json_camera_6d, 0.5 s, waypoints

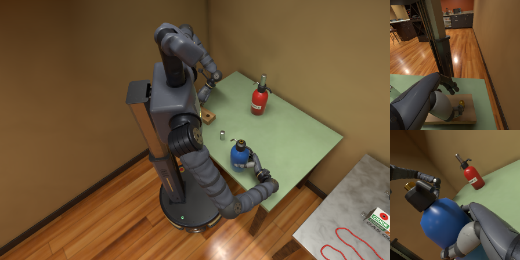R 242 146 1214, -87 -19 46, 41 -79 46, 95, tips 16 -6 124, 21 109 123, 4 99 126, -12 97 122, -27 97 106. L 3 -196 1488, -38 37 85, 43 -74 51, 32, tips 15 -23 125, 24 -71 125, 6 -70 125, -10 -40 66, -21 -39 60. Base. Camera 1933, -9 -60 -79
{"right": {"position": [0.242, 0.146, 1.214], "rotation": [-0.276, -0.582, -0.765, 0.407, -0.792, 0.456], "gripper": 0.095, "thumb": [0.016, -0.006, 0.124], "index": [0.021, 0.109, 0.123], "middle": [0.004, 0.099, 0.126], "ring": [-0.012, 0.097, 0.122], "little": [-0.027, 0.097, 0.106]}, "left": {"position": [0.003, -0.196, 1.488], "rotation": [-0.819, -0.561, -0.121, 0.432, -0.742, 0.512], "gripper": 0.032, "thumb": [0.015, -0.023, 0.125], "index": [0.024, -0.071, 0.125], "middle": [0.006, -0.070, 0.125], "ring": [-0.010, -0.040, 0.066], "little": [-0.021, -0.039, 0.060]}, "base": [0.000, 0.000, 0.000]}

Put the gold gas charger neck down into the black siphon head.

{"right": {"position": [0.242, 0.146, 1.214], "rotation": [-0.280, -0.579, -0.765, 0.406, -0.794, 0.452], "gripper": 0.081, "thumb": [0.014, 0.022, 0.125], "index": [0.021, 0.099, 0.126], "middle": [0.004, 0.087, 0.126], "ring": [-0.012, 0.091, 0.123], "little": [-0.028, 0.098, 0.106]}, "left": {"position": [0.000, -0.182, 1.510], "rotation": [-0.819, -0.561, -0.120, 0.433, -0.742, 0.512], "gripper": 0.032, "thumb": [0.015, -0.023, 0.124], "index": [0.024, -0.071, 0.125], "middle": [0.007, -0.071, 0.125], "ring": [-0.010, -0.041, 0.066], "little": [-0.021, -0.039, 0.060]}, "base": [0.000, 0.000, 0.000]}
